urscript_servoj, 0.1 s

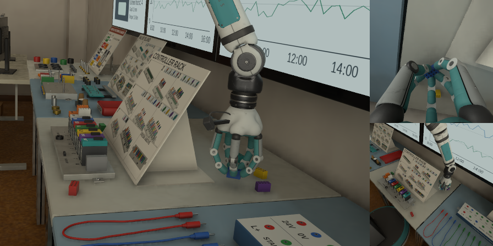R joints 31 91 58 0 31 -88, 568 -308 824, 0 0 -100, 55 83 0, 13, tips 0 -14 145, 21 -7 146, 8 12 145, -8 13 145, -21 -6 146. Torso joints 983. Base. Camera 124 -1185 1160, 32 92 -24, 95 -31 9
servoj([0.5478, 1.5906, 1.0151, 0.0075, 0.5342, -1.5411])
rq_move(234)
set_thumb([0.000, -0.014, 0.145])
set_index([0.021, -0.007, 0.146])
set_middle([0.008, 0.012, 0.145])
set_ring([-0.008, 0.013, 0.145])
set_little([-0.021, -0.006, 0.146])
set_torso([0.983])
set_base([0.000, 0.000, 0.0000])

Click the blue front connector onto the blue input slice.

servoj([0.5547, 1.5712, 1.0434, 0.0078, 0.5263, -1.5484])
rq_move(255)
set_thumb([0.000, -0.001, 0.137])
set_index([0.002, -0.001, 0.134])
set_middle([-0.001, -0.004, 0.134])
set_ring([-0.001, 0.000, 0.136])
set_little([0.000, -0.002, 0.134])
set_base([0.000, 0.000, 0.0002])
